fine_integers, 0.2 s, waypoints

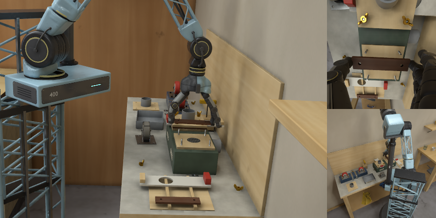R 531 313 169, 0 0 -100, 76 65 0, 134, tips 0 -81 176, 30 95 176, 0 77 178, -30 96 176. Camera 1332 -962 672, -57 77 -30, 79 61 6
53121,31340,16884,-13055,-28565,61,13430,0,-8087,17631,3034,9506,17644,0,7673,17838,-3034,9618,17606

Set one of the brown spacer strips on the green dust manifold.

52586,32499,15764,-12993,-28555,-40,11947,0,-6924,17830,3034,9464,17663,0,5704,18128,-3034,9572,17627
